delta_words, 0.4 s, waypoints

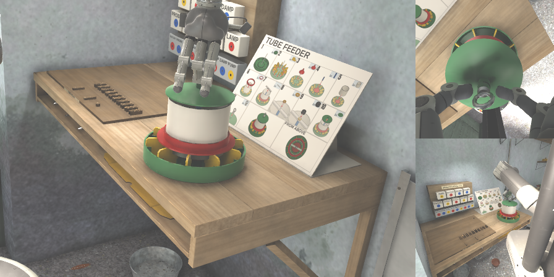R 21 372 1221, 0 100 0, -18 0 -98, 38, tips 0 -32 158, 30 124 157, 0 29 160, -30 124 157. Camera 1433, 4 40 92, 100 -10 0

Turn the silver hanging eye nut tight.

R right 1 ccw 50 close 4t500504500i500500500m500497500r500500500
